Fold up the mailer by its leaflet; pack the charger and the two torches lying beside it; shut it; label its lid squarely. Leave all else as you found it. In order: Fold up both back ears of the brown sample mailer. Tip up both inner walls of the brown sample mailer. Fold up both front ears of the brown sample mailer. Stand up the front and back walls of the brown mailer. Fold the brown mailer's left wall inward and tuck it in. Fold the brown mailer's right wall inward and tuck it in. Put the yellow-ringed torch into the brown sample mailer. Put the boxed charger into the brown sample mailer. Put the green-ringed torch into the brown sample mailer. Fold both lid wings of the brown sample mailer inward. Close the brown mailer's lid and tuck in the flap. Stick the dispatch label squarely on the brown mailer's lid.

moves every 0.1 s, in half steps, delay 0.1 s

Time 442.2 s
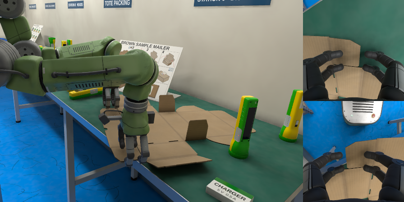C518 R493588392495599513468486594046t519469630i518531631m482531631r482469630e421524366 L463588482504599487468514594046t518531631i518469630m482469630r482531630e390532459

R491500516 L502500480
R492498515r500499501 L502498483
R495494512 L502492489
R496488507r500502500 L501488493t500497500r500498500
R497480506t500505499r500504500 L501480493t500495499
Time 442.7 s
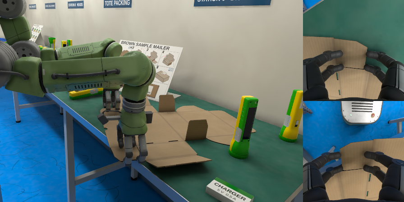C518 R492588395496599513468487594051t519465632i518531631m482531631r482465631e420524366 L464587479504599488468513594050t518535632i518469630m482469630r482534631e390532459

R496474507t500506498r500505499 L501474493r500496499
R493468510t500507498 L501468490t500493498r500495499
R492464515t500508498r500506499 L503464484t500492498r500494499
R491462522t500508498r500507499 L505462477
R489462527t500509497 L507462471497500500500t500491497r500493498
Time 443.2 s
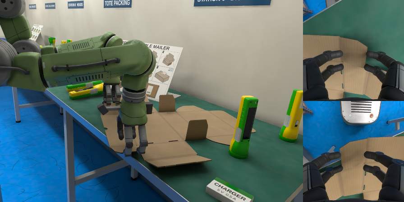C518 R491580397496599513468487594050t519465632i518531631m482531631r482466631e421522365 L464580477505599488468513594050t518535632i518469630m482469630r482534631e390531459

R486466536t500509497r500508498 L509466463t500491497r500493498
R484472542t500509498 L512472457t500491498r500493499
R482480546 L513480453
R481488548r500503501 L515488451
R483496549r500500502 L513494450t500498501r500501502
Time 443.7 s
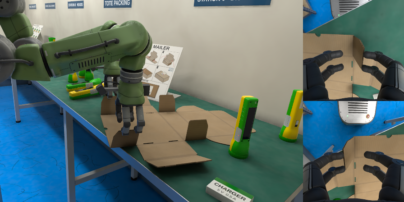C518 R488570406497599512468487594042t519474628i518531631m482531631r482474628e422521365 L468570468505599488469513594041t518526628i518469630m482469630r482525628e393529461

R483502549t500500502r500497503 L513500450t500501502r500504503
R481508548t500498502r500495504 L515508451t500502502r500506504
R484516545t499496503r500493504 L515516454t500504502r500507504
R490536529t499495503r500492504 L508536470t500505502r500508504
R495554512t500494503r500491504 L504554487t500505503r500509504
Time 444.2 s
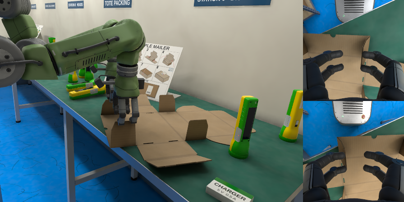C518 R484572419496599513468487594042t518474630i518531631m482531631r482474630e425523366 L472572455504599488469513594042t518526629i518469630m482469630r482526629e395531461

R497556506t500496501r500497500 L501556496t500504502r500505501
R499550501 L499548499r500500499
R499538499t500498500 L497538500
R497526500r500501499 L497528500t500501500
R497514500
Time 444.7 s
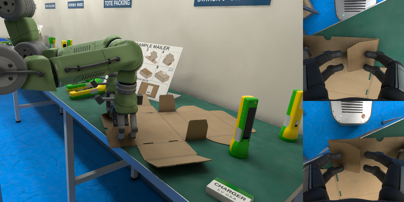C518 R484585420495599513468486594047t518468631i518531631m482531631r482469631e425526366 L472585454504599487468514594046t518531631i518469630m482469630r482532631e393533461

Rt501500501 L499504499r500499500
R499500499
hold
hold
Lt500500501
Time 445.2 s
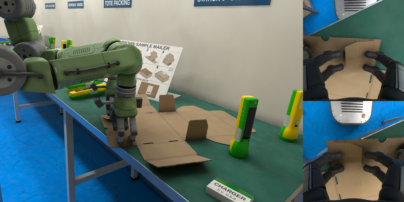C518 R484586420496599513468486594047t519468632i518531631m482531631r482469630e424526366 L472586454504599487468514594047t518532631i518469630m482469630r482531631e393533461

hold
R500502500 L499502501
Rt499500501
hold
hold
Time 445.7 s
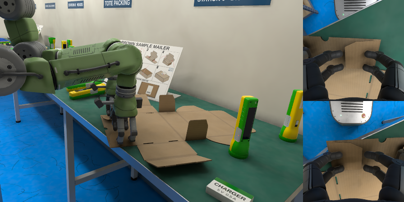C518 R484586419496599513468486594046t518469632i518531631m482531631r482469630e424526366 L472586454504599487468514594046t518531632i518469630m482469630r482531631e393533461

R499456499t500499500 L496456504
R500414492500502500500t500502499i500495499m500495499r500505499 L495414512
R502404474t500508497i500487496m500487496r500513496e496466499 L493402526e508494500
R499416456t500508496i500487495m500487495r500513495 L495414533501502501500t500500499r500501500
R479446446493500499500t500509497i500487496m500487496r500513496 L530444511507502504500t500499499
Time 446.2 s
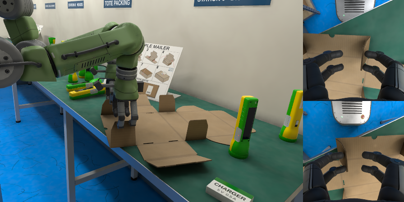C518 R484568414496599514469486594030t518475629i518521627m482521627r482479627e423520365 L471568459505599487469514594047t518532632i518469630m482469630r482531631e396531461

R452478443487500496500t500508498i500490498m500490498r500509498 L570476482513500506500
R435500444484500497500t500500503i500502505m500502505r500498505e466494478 L590494466516500506500e597476494
R435508447484500497500t500500503i500502505m500502505r500498505 L594504461516500503500e594476485
R448520459488500495500t500502502e450484457 L586526462510500501500
R463532472491500498500t500502499i500497499m500497499r500503499e466490469 L575550465506500500500e541502491
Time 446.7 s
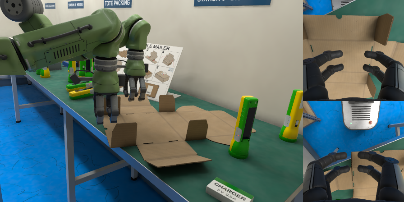C518 R470568400500600502469498595021t518480631i518517631m482517631r482483630e409518354 L493568452499600499469500595046t518531631i518469630m482469630r482531631e419526459

R480540490t500508497i500488495m500488495r500511495 L564568469
R493546499t500506500i500496500m500496500r500504500 L555574472
R499550501t500504501i500498502m500498502r500502502 L535564483
R500546503t500502502i500498503m500498503r500501503 L514552494
R504530504t500503501i500496501m500496501r500503501 L500544500
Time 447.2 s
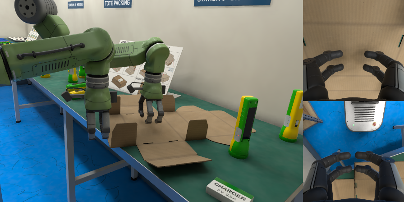C518 R468580399500600499469500595008t518487630i518511631m482511631r482489630e407521352 L505585446499600501469499595046t518531631i518469630m482469630r482531631e429526456

R512512505t500504500i500495500m500495500r500504500 L496538502
R516498506t500505500i500495500m500495500r500505500 L496524502
R516490506t500505500r500505500 L496516502r500500501
R519482506t500504500r500504500
R519476506t500501499i500496498m500496498r500503498 Lm500499501
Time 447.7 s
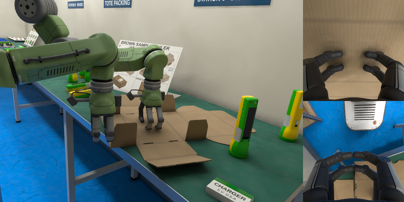C518 R472580400500600500469500595000t518493631i518506632m482506632r482493631e410522355 L505589446500600500469500595046t518531630i518469629m482469630r482531630e429527457

R523470507t500502498i500495497m500494497r500504497 Li500499502m500499502
R527466511
R536464514i500495498m500497498
R543468515i500496498r500502499 Lt500500501r500499502
R553472516m500498498 Li500499503
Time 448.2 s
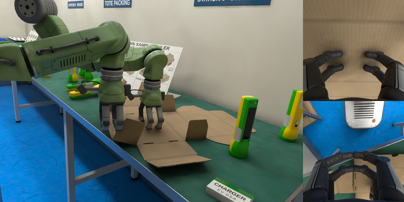C518 R479571403500600500469500595000t518493631i518505631m482505630r482494630e416520361 L505589446501600500469500595046t518531630i518469630m482469630r482531630e429527457

R559478518r500502499
R562486521t500502499m500498499r500501499
R560494520m500498499 Lt500501501m500498502
R555502517m500499499
R549508515t500501499i500497498 Li500498503
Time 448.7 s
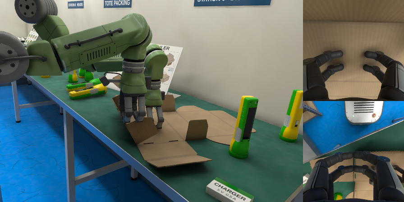C518 R493567407500600500469500595000t518493631i518505631m482505629r482493629e429520369 L505589446501600500469500595045t518531631i518470630m482470631r482531630e429527457

R540512512
R530512511r500501500
R516510506 Lm500497502
R507506501
R503506500i500498499 Li500497503r500499502
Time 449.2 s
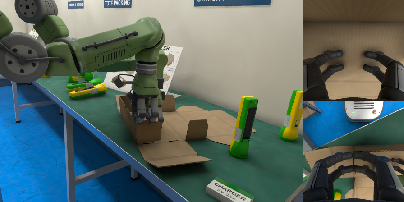C518 R500569410500600500469500595000t518492630i518504630m482506629r482493629e435520372 L505589446501600500469500595045t518531631i518470631m482470631r482531630e429527457

Rt500501499i500498499
R507502501501500499500
R539484511502500491500i500499499 Li500497502
R573464520504500487500 Lm500496501
R592470529504500487500
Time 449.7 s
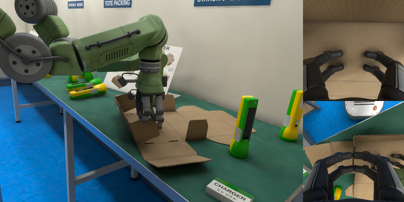C518 R508565412505600502469500595000t518492630i518505629m482506630r482493629e439520375 L505589446501600500468500595046t518531631i518469631m482469631r482531631e429527457

R599486533504500487500 Li500496502
R601496535505500488500
R602498536505500488500
R602500536504500487500
R602500536504500487500i500498499
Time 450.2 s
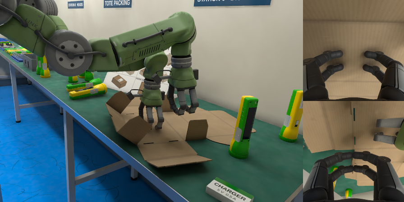C518 R532563420514599505469500595000t518492630i518505630m482506630r482493629e455517382 L505589446501600500468500595046t518531631i518469630m482469630r482531631e429527457

R602502536505500488500
R600504536505500488500
R589516532504500490500 Lr500500502
R571534526502500491500
R543566518r500502499 Lt500502501i500496503
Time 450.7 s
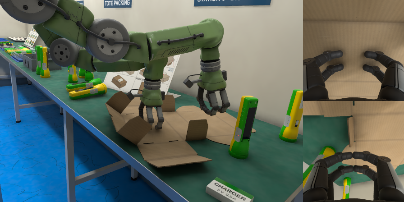C518 R560567430523597507469500595000t518492630i518505630m482506630r482493629e477508392 L505589446501600500468500595046t518531631i518469630m482469630r482531630e429527457

R518588510
R496572502503500497500
R483536495i500497499
R478510494 Lr500501502
R480496495m500498499
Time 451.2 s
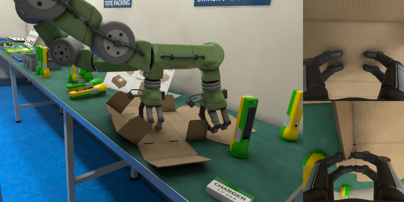C518 R560580431524597508469500595000t518492630i518505630m482506630r482493629e476511392 L505589446501600500469500595046t518531631i518469630m482469630r482531630e429527457

R483488495 Lt499502501
R481484494t500504497i500494496m500494497r500506497 Lm500498502
R480482493t500510493i500486490m500486491r500513491
R477480493t501515489i500480484m500480484r500520485 Lt500502501
R473480491m500480485r500520485
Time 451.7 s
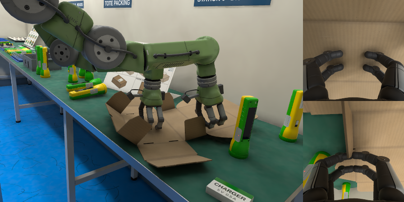C518 R556575429525596508469500595000t518494629i518503629m482504629r482494628e471514390 L505589446501600500469500595046t518531631i518469630m482469630r482531630e429527457

R468480490i500480485m500480485r500520486 Lt500502502
R463480491t500513491 Li500495503
R457482488m500479485r500521486e468506487 Lt500502502e501502499
R451486485 Lt501501502
R448492483
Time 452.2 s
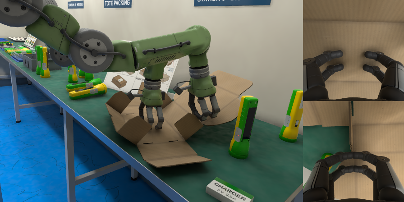C518 R547568427525596509469500595000t519494629i518504629m482505629r482494629e463516386 L505589446501600500469500595046t518532631i518469630m482469631r482531631e429527457

R447498484
R447504484i500479485m500478484r500522485
R450510484
R452516484 Lr500502501
R457522485
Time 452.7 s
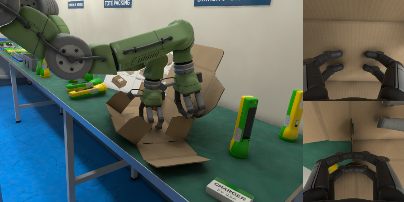C518 R535566423525596509469500595000t519494629i518504629m482505630r482495630e453520381 L505589446501600500469500595047t519531631i518469631m482469631r482531631e429527457

R461526486500500500500
R468524490502500489500 Lt500501501
R478518494506500478500
R487514496506500484500
Lt500500501m500498501
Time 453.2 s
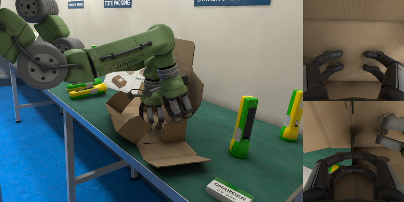C518 R528568420536593512468500595000t519494629i518504629m482505630r482495630e441525376 L505589446501600500469500595047t519531631i518469631m482469631r482531631e429527457

hold
hold
L494486500i500500501m500501500r500500501
L493454502t500496499i500508498m500508498r500492498
L495430506t500490496i500519492m500518493r500482493
